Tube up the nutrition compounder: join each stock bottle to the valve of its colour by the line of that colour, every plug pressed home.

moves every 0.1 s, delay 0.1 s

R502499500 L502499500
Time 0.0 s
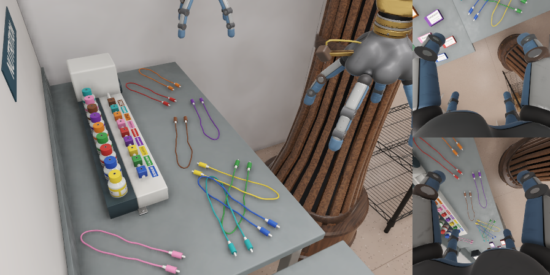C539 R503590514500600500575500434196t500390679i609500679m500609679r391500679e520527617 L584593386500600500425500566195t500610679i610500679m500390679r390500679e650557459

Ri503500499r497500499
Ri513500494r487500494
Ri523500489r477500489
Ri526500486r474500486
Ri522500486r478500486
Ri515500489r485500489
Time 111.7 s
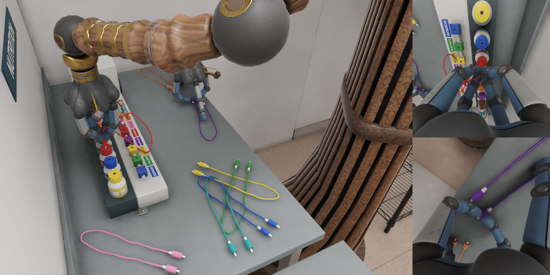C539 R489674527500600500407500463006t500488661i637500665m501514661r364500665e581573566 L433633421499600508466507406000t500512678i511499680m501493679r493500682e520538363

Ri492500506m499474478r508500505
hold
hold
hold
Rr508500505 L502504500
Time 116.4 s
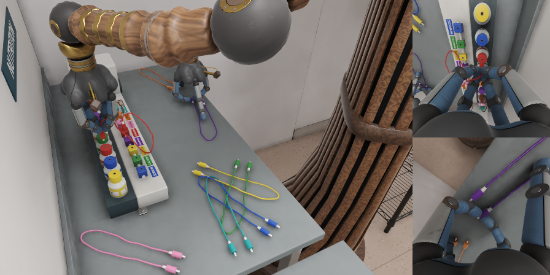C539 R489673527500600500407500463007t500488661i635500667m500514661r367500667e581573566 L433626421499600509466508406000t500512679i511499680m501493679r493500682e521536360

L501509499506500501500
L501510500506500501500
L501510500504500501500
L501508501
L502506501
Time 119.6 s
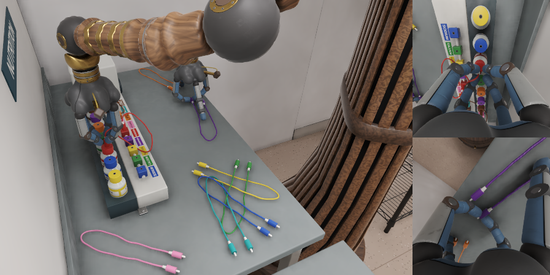C539 R489673527500600500407500463006t500488661i635500667m500514661r367499667e581573566 L433635421500600500466500406017t500517679i517500679m500481679r482500678e518537364

Lt500495499i495500500m500504500r504500500
Lt500495500
Lt500495500i495500500m500505500r504500500
Lt500495500i495500500m500505500r504500500
Lt500495500i497500500m501503500r504500500
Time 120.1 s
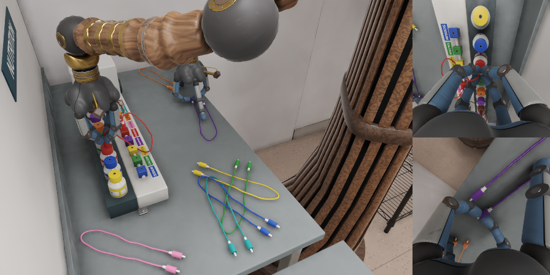C539 R489673527500600500407500463006t500488661i634500667m500514661r367500667e581573566 L433635421500600500466500406009t500513679i513500679m499484679r486500679e517537365

Lt500494499i500500499m501500499r505500500
Lt500493499i500500499r506500500
Lt500492500m500499500r507501500
Lt500492499r509502500
Lt500495497i498501499r511502498
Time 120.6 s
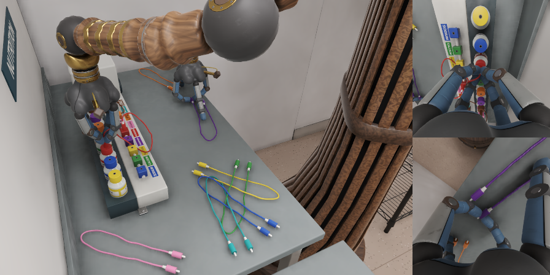C539 R489673527500600500407500463006t500488661i634500667m500514661r367500667e581573566 L433635421500600500466500406004t500508681i513499679m500484679r488498681e517537365

Lt500490495i490501495m500509495r514502492
L502502501m500510495r512502491
L502504501r512502491
L502507501t500490495i491500495m500511495r514503491
L502509501i490500495m500512494r515503491
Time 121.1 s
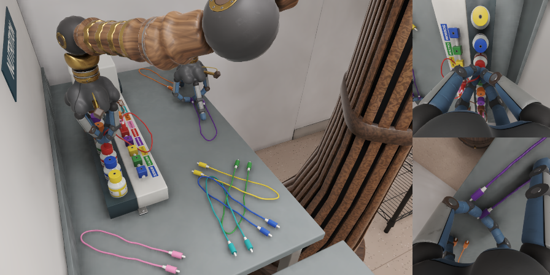C539 R489673527500600500407500463006t500488661i634500667m500514661r367500667e581573566 L433635420500600500466500406001t500505681i511500678m500484679r490497681e518537365

L503511501t500489494i489500494m500513493r516503490
L503512502t500488493i488500493m500514492r517503489
Lt500487493i487500492m500515492r518503489
Lt500486492i486500491m500516491r519503488
Li484500491m501517491r520503488
Lt500485491i483500490m501518490r522503487
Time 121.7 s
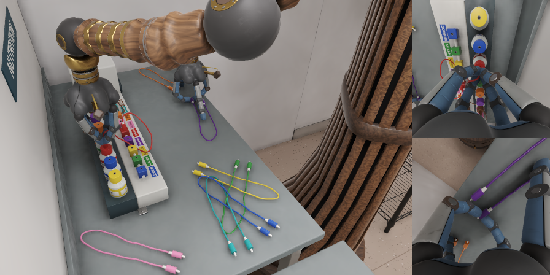C539 R489673527500600500407500463006t500488661i634500667m500514661r367500667e581573566 L432635420499600500467500406000t500505681i510500678m499485679r491496680e517537365

Lt500484491i482500489m501519489r523504486
Lt500483490i481500488m501520488r524504485
Lt500482490i480500488m500521488r525503484
Lt500481489i479500487m500522487r526503483
R501499500499500500500 L504510503i478500486m501523486r527503482
R500493500498501499500 L504509503t500480488i477500485m501524485r528504481
R495480497494503498500r508500505e494496507 L504506503t500483490i480500487m501522487r524504484
R487464494487506496500r508500505e488493512 L504503503t500497495i493500493m501510493r509504491
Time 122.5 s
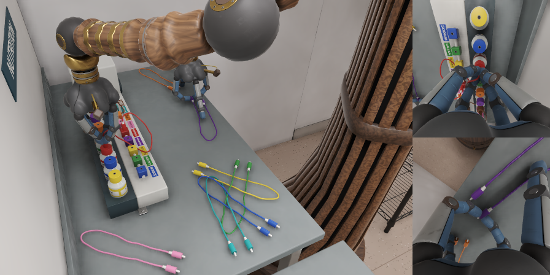C539 R489671526501600498407500464006t500488661i629500671m500514661r372500671e581573566 L432635420500600500467500406000t500504681i510500678m499485679r491496680e517537365

R479451491480509494500r508500504e481490514 L503501502t500513498i508500499m501496498r491504497
R473442487473511493500t500516486r508500504e475487515 L503499502t500518498i513499501m500491500r485503499
R469437484467513493500e475486514 L503492502t500519500i514498503m500489502r483502501
R468436484465514494500e477487511 L503483501t500511500i510499502m500490503r489500502
R471443482468513496500 L505476506502497499500t500503500i503500501m500493502r496500501
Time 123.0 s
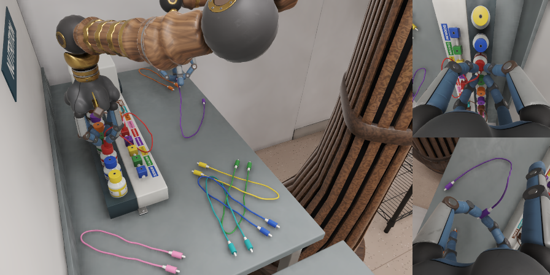C539 R475642518507588454401500484006t500488661i629500671m500514661r383500676e573568573 L433634421500600500466500406026t500523679i523500679m500477678r478500678e518537365

R476456480472511498500 L509474516505492497500
R484475478479508499500 L515479530509484495500i499500500m500501500r501500500
R491495478488505500500 L522488545513476493500t500499500m500503500e509519513
R497506481494503500500 L529496557516471490500e517529518
R500507487 L532500562518468489500e526537523
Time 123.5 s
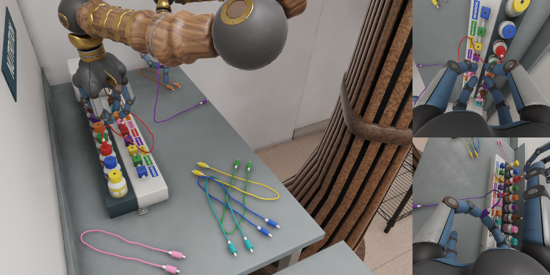C539 R465627505501565424400500499006t500488661i629500671m500514661r383500676e567566572 L441624437506598517495517402030t500524679i524500679m500475679r476500679e521540365

R501504494 L533502564519466489500e535541526
L534502564519466490500e542542529
L533502561518468490500e544537527
R502500501 L530502557517471491500e545534530
L526500553515474492500
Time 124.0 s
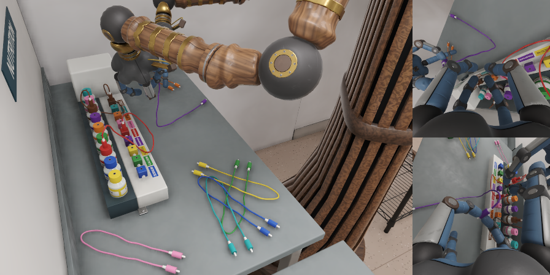C539 R465629502500564423400500500006t500488661i629500671m500514661r383500676e567567570 L457624471502585552557542429028t500524679i524500679m500476679r476500679e542562378

L520494548511480494500
L514488540508487496500
L508486529
L503487519
L501491510500500500500
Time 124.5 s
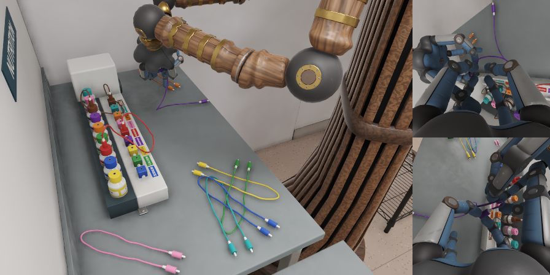C539 R465629503500564423400500500007t500488661i629500671m499514661r383500676e567567570 L465619493494577564576545453028t500524679i523501679m499476679r476500679e559573393

Rm501473477r501500501 L501495505m501500499
hold
Li501498500
hold
hold
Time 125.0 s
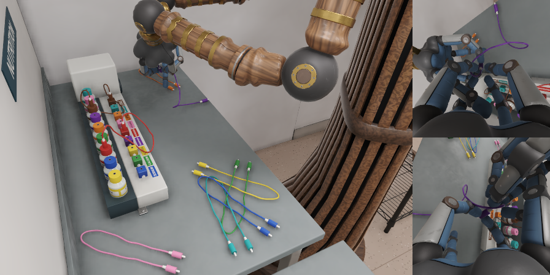C539 R464629502500564423400500500006t500488661i629500671m500514661r384500677e567567570 L464617495494577564576545454028t500524679i524500679m500476678r476500679e557573395

hold
hold
hold
L502501502
L501503505t500497500i498500500m500502500r502500500
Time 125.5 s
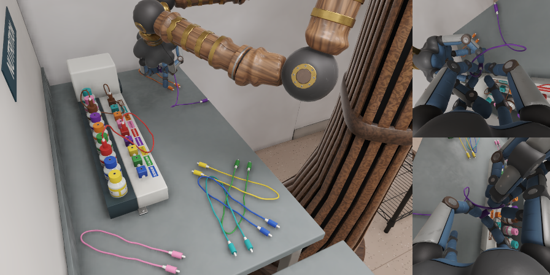C539 R464629503500564423400500500006t500488661i629500671m500514661r384500677e567567570 L464618495494576564576545454028t500524679i524499679m500476678r476500679e557573395

L501506507499501499500t500495500i495501500m500504500r504500500
L501507508t500495500r504500500
L501506506t500495500i495501500m500504500r505500500
L501504503t500495500i495500500m500504500r505500500
Lt500495500i496500500m500504500r505500500
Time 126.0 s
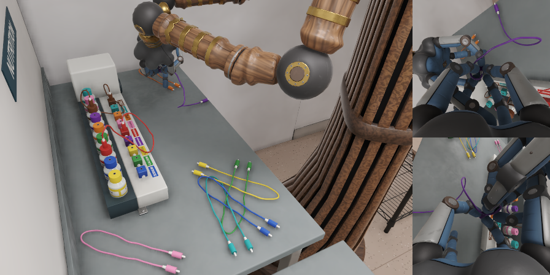C539 R464629503500564423400500500006t500488661i629500671m500514661r384500677e567567570 L464621499495577563576544452017t500517679i518500679m500480679r481500679e555573396

Lt500495500i495500500m500504500r505500500
Lt500495500i495500500m500505500r505500500
Lt500495500i495500500m500505500r505500500
Lt500500499i495500500m500505500r506500500
Li494500499m500505500r506500499
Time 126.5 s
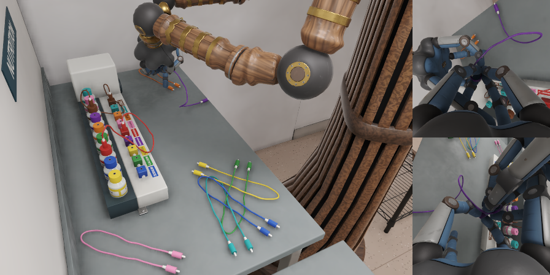C539 R464629503500564423400500500006t500488661i629500671m500514661r384500677e567567570 L464621499495577563576544452006t500511680i513500680m500486679r487500680e555573396

Lt500497498i497500498m500502499r503500498
Lt500490496i490500493m500509494r510500493
L502500501i489500493m500510494r511500493
Lt500491496i489500494m500510494r512500493
Lt500491495i488500493m500511493r513500492
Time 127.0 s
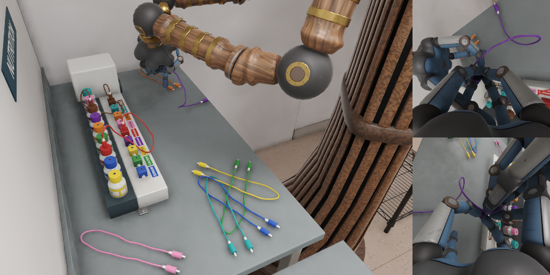C539 R464629503500564423400500500006t500488661i629500671m500514661r384500677e567567570 L464621499495577563576544452002t500509679i510500678m500488679r489500679e555573396

Lt500491495i487500493m500513493r514500492
Lt500490495i486500492m500514492r515500491
Lt500489494i485500491m500515491r517500490
Lt500489493i484500490m500516490r518500489
Rt500515487i502500499m500475479r498500499 L501499500t500488492i483500489m500518489r519500488
Rt500506494i506500496m500486489r487500493 Lt500487492i482500488m500519488r520500487
Rt500495500i510500493m500502499r477500486 Lt500486492i481500488m500520488r521500487
Rt500490502i516500487m500509502r481500488 Li479500487m500521487r522500486
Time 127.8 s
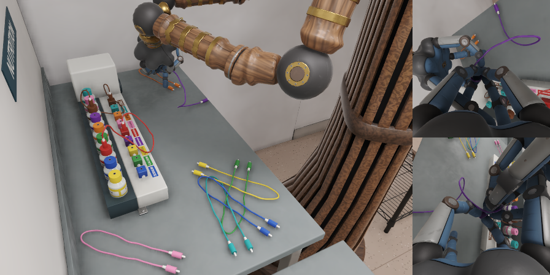C539 R464629503500564423400500500007t500488661i629500671m500514661r381500676e567567570 L464621499495577563576544452001t500509678i510500678m500488678r489500679e555573396

Rt500490502i517500485m500510502r484500489 Lt500485491i478500486m500522486r523500485
Ri515500487m500509502r488500491 Lt500484490i477500485m500523485r524500484
Rt500498501m500504501 Li476500484m500524484r526500483
Ri514499488m501500500 Lt500483489i475500483m500525483r527500482
Rt500501500i515499487m500498500 Lt500482488i474500482m500526482r528500481
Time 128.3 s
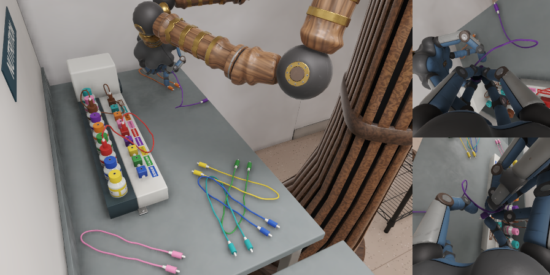C539 R465629503500565424400500500028t500477663i637501664m500524663r355500659e567567570 L464621498495577563576544452000t500508678i509500678m500488678r489500679e555573396

Ri516499486 Lt500481488i473500481m500527481r529500480
Ri516499485
R501498500i515499486
R501499503i517499483
R501501508i519499481 Lt500481487i472500480m500528480r530500479
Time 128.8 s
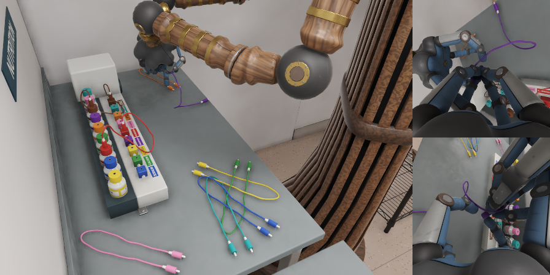C539 R465630503500565424400501500026t500477663i640500663m500523663r355500659e567567570 L464620498495578563576544452000t500508678i509500678m500488678r489500679e555573396

R501502518500500501500i519499480
R501502530502500500500i517499482
R501501542505500500500i509500489
R501500552509500500500i498500502e498492520 Lt500485491i479500486m500522486r523500485
R502499552511499500500i492501509e498491521 Lt500487491i480500487m500520487r522500486
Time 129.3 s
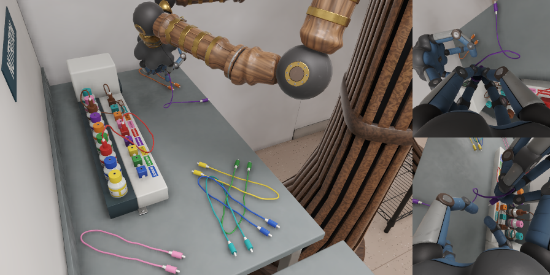C539 R464632515500569427400500500026t500477663i657499646m500523663r355500659e568566574 L464621499495577563576544452000t500508678i509500678m500488678r489500679e555573396

R502499543510499500500i491501509e497492517
R502499527507500499500i495501505
R501498512504500499500
R501499503
hold
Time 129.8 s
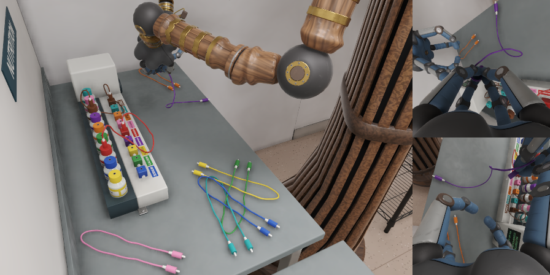C539 R464632535500578438400500500026t500477663i644500659m500523663r355500659e568564581 L464621499495577563576544452000t500508678i509500678m500488678r489500679e555573396

hold
hold
hold
hold
hold
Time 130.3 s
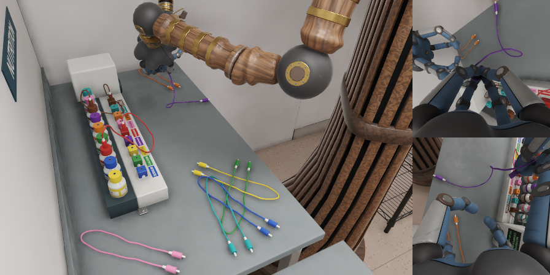C539 R464632535501579438400501500026t500477663i644500659m500523663r355500659e568563581 L464621499495577563576544452000t500508678i509500678m500488678r489500679e555573396

hold
R508501498503505500500 L500500490497504501500
R515504497507512500500 L499501480494508503500
R522506494509517499500 L498501471492513504500t500485491i479500486m500521486r523500485
R527506492511521497500 L498502465490516505500t500486492i480500487m500520487r522500486
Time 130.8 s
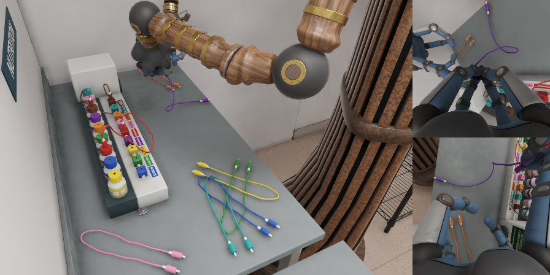C539 R468633535494583444401500511026t500477663i645500659m500523663r355500659e575567578 L464622494498581559571543444000t500508678i509500678m500488678r489500679e552571393

R528507491512523496500 L496503462489517506500t500484490i477500485m500523485r525500484e472480472
R528508491513524495500 L496504461489517506500t500485491i478500486m500522486r523500485e474478473
R529509492513525494500 L496504459488518506500t500486491i480500487m500520487r522500486
R529509492512525493500 L496503460488519506500t500484490i477500485m500523485r525500484
R534511491513529490500 L493505456485522507500t500485491i479500486m500521486r523500485
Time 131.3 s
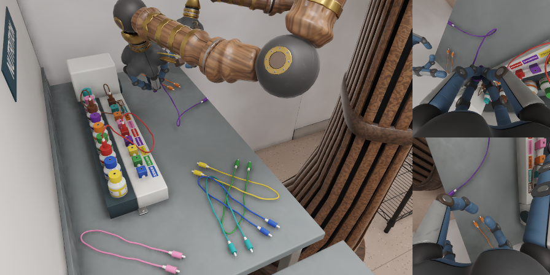C539 R482638531481593469416501554026t500477663i645500659m500523663r355500659e598579550 L461624471504591540543535417000t500508678i509500678m500488678r489500679e541561379

R542513490515536485500 L485508449482526509500t500483490i476500484m500524484r526500483
R542514490514537484500 L477513450482527509500t500485491i479500486m500521486r523500485
R535512492511531486500 L468517460484523507500t500483489i476500483m500524484r526500482
R525508496508521489500 L468518474488516505500t500481487i473500481m500527481r529500480
R514505500504511493500 L475516486493509504500i472500480m500528480r530500479
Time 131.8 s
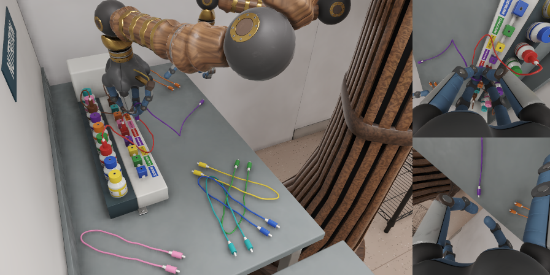C539 R502644527495600498461500592026t500477663i645500659m500523663r355500659e609578523 L449632446502599510497510401000t500508678i509500678m500488678r489500679e525547369

R507502500501504497500 L486512494
L496506499499501501500t500481487e494497503
L501502500t500483489i475500483m499525483r527500482
Lt500486491i480500487m499520487r522500486
hold
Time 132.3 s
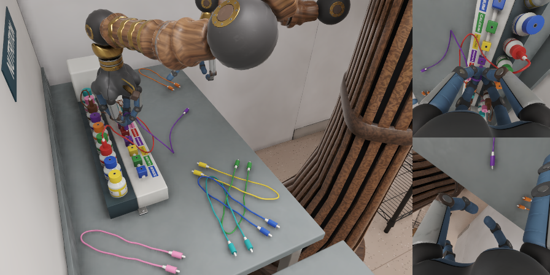C539 R504645527499600500467500594026t500477663i645500659m500523663r355500659e609578523 L443637443501600506491506401000t500508678i509500678m500488678r489500679e519544371

hold
hold
hold
hold
L502498501
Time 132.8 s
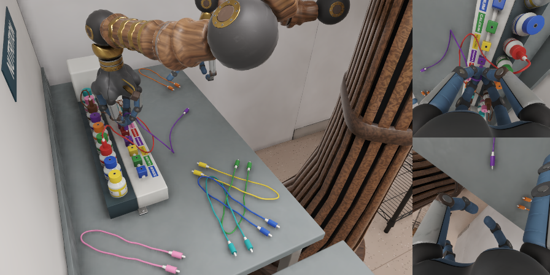C539 R504645527500600500467500594026t500477663i645500659m500523663r355500659e609578523 L443637443501600506491506401000t500508678i509500678m500488678r489500679e519544371

hold
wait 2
R496503496500494500500 L501502501
R491507490500487500500 L501506501
R488509487500483500500 L501507501
R486511485500481500500 L501506501
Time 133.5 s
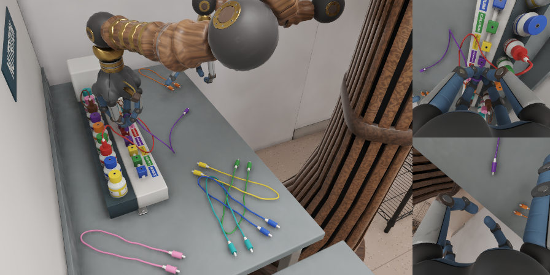C539 R501647524500600500455500589026t500477663i645500659m500523663r355500659e606579529 L443639443501600506492506401000t500508678i509500678m500488678r489500679e519544372

R485511485499479500500e468498557 L501506501
R485510484499478500500 L501506502
R481511479499475500500 L501506501
R478514476499471500500 L501506500
R480513478498474500500 L501507500
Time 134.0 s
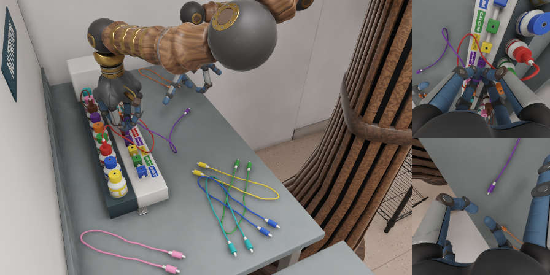C539 R491654514500600502422499563026t500477663i645500659m500523663r355500659e589577554 L443642443501600506491506401000t500508678i509500678m500488678r489500679e520545373

R486509484498481500500 L502507501
R492504491498489501500 L502507501
L502508500t500484490i477500485m500523485r525500484
L502508501t500483489i475501483m500526483r527501482
L502508501t500481487i472501480m500528480r530501479
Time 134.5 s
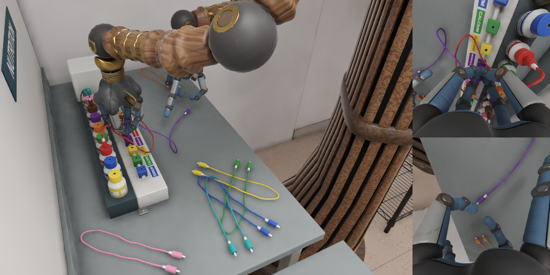C539 R485658508500600501409500542026t500477663i645500659m500523663r355500659e574572560 L443645443500600506492506401000t500508678i509499678m500488678r489499679e520546374

hold
hold
hold
hold
R501504501500499500500
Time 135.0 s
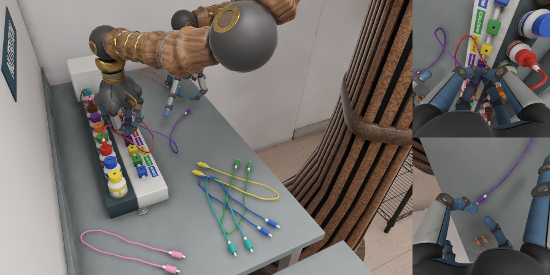C539 R485658508500600500409500542026t500477663i645500659m500523663r355500659e575572560 L443646443501600506492506401000t500508678i509500678m501488678r489500679e520547375

R502511500 L501503501i473500481m499527481r529500480
R502519500e494498500 L501502501t500489492i482500487m499519487r520500486
R503524500e493497499 L501501501t500504498i500500496m500502496r502500495
R502525500 L501499501t500516501i513500500m500489500r489500499
R502523500499499500500 L501496500t500516502i515500502m499487502r486500501
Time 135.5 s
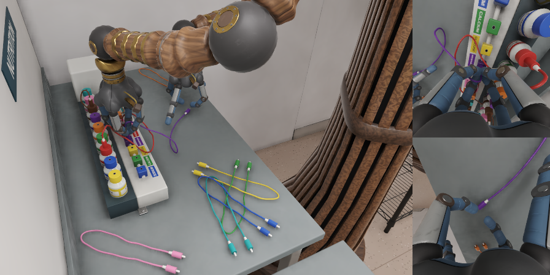C539 R486667508500600500409500541026t500477663i645500659m500523663r355500659e573572560 L443646443501600506491506401003t500510677i511500677m501488677r488500677e520547375

R502516501 L502487500t500513502i515500503m499487503r486500503
R502509501500500501500t500503500i501500499m500497500 L503478501501498500500t500504501i507500502m500494502r493500502
R502504501t500505500m500495500 L504469505503493497500i501500500m500499500r499500500
Rt500505500m500495500 L506464512506487493500t500499500e496496498
Rt500505500m500495500 L509464523512477489500e502504503
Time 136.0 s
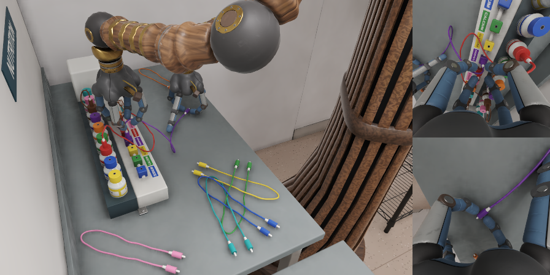C539 R486674507500600500409500541019t500481663i644500660m500519663r355500659e572571558 L444636445503600510499510400030t500525679i525500679m500475679r475500679e521545372

Rt500505500m500495500 L512466532518469487500e514515507
Rt500505500m500495500 L515468538522464486500e530527509
Rt500500499m500499500 L518469540525462488500e544536513
Rt500506495i500500499m500489492r501500501 L517473536524465492500e554539517
Rt500513488i497500502m500479482r504500504 L515477530521470495500e554536522
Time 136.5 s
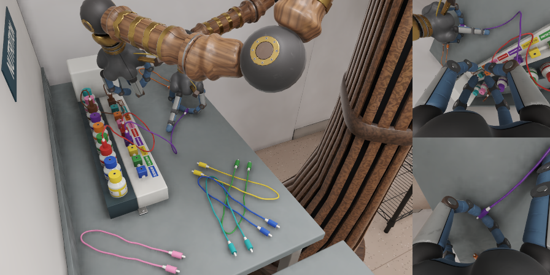C539 R486674508500600500409500541011t500485663i643500660m500515663r355500659e572572558 L450618464505587548559536428029t500524679i524500679m500476679r476500679e533556375

Rt500519484i494500505m500473474r508500507 L510484522515480497500
Ri493500505r509500507 L506491513509489499500
Ri493500505m500474476r508500506 L502497506
Rt500517486i493500505r508500506
Rr508500506 L501499501
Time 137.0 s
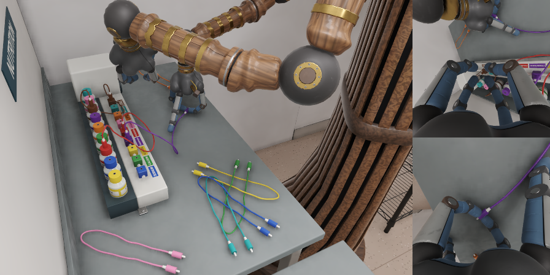C539 R486674507500600500409500541006t500487661i635500667m500513661r362500665e572572558 L453612472493577564576545454029t500524679i524500679m500476679r476500679e552568383

Ri495500504 L502499501500500500500
L502499501
hold
hold
hold
R501495501499499500500 L505500500
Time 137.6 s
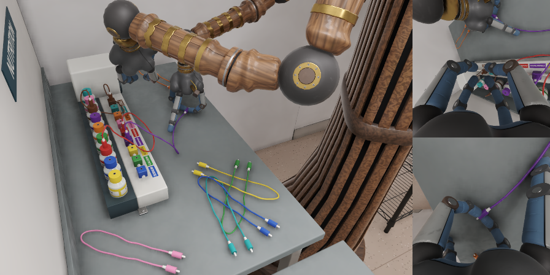C539 R486673507500600500409500541006t500488661i636500666m500513661r364499666e572572558 L453612472493576564576545454029t500524679i524500679m500476679r476500679e552568383

R499486502497498501500 L509501499
R493471504490495504500e519506501 L516503498
R487456507483492506500e526508503 L522505498
R480444510475488508500 L526507497
R474438512470485508500 L527507497
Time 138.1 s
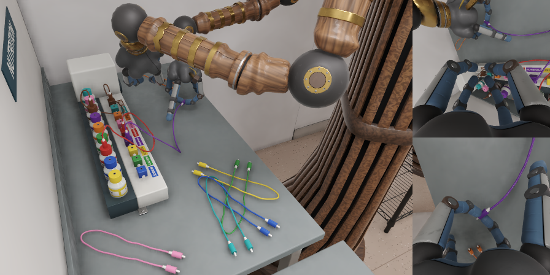C539 R482662508496599486406501534006t500488661i630500670m500513661r370500670e580574559 L459613471493576564576546454029t500524679i524500679m500476679r476500679e560570385

R471439513468485507500 L524507499
R471444511469485505500 L519508500e511497489
R474454505472486504500 L512511510e496492483
R478465497476489503500 L504513521e481490485
R486482489483493501500 L495512533e473496502
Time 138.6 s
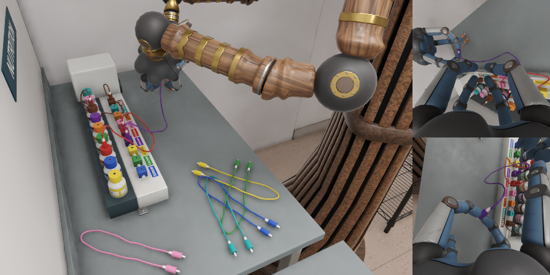C539 R468631512496576435400501507006t500488661i630500671m499513661r370500670e573569572 L469618472493576564576546454029t500524679i524500679m500476679r476500679e568570381

R493497485491496500500 L487508542e473505526
R499505486496499500500 L488502543e479510537
R501505491498500501500 L493493539
R503503495 L497488530
L499487519
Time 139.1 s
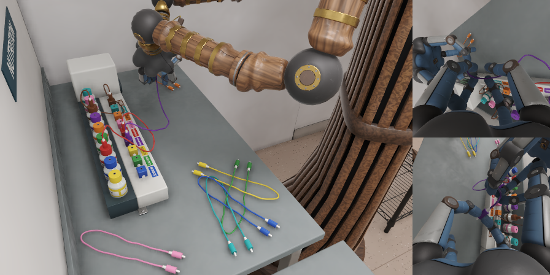C539 R463629505501564423400500499006t500488661i630500671m499513661r370500670e565565573 L464621492494577564576545453029t500524679i524500679m500476679r476500679e557572391

L501491510
L501495504
hold
hold
hold
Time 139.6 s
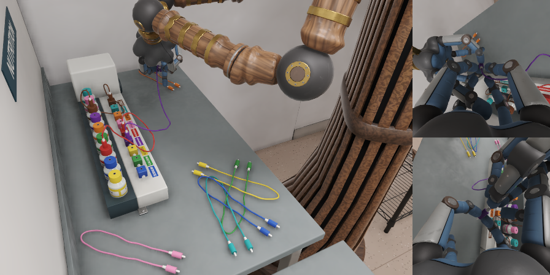C539 R463629504500564423400500499006t500488661i630500671m499513661r370500670e565565572 L463617497494577564576545454029t500524679i524500679m500476679r476500679e554572393

hold
hold
hold
L502500499
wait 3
L501502502501500500500
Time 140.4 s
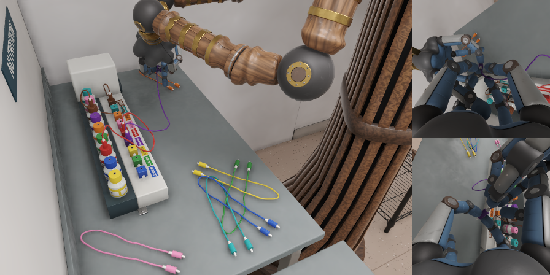C539 R463629504500564423400500499006t500488661i630500671m499513661r370500670e565565572 L464618497493577564576545454029t500524679i524500679m500476679r476500679e554572393

L501505504t500496500i498500500m500503500r502500500
L501508506502500499500t500494500i495500500m500505500r505500500
L501509507t500494500m500505500
L501507506501500500500t500494500i495500500m500505500r505500500
L501504504t500494500i495500500m500505500r505500500
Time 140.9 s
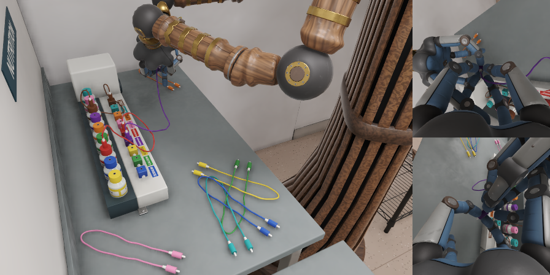C539 R463629504500564423400500499006t500488661i630500671m499513661r370500670e565565572 L463621500494575566577546455020t500519679i521500679m500480679r479500679e554572395

L501501502t500494500i495500500m500505500r505500500
Lt500494500i495500500m500506500r505500500
Lt500494500i494500500m500506500r505500500
Lt500499499i494500500m500506500r506500500
Li499500499m500502499r506500499
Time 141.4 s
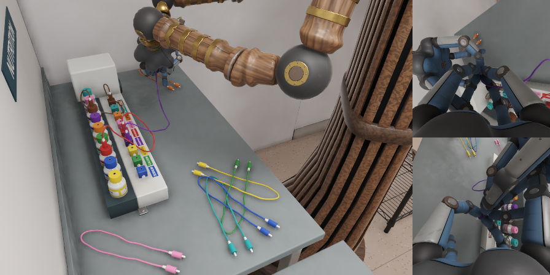C539 R463629505500564423400500499006t500488661i628500672m499513661r370500670e565565572 L463622501494575566577546455006t500512680i515500680m500486680r486500679e554573396

Lr507500499
Lr508500500
Lt500498498i497500498m500504498r506500499
Lt500493496i490500495m500511495r509500493
Lr508500493
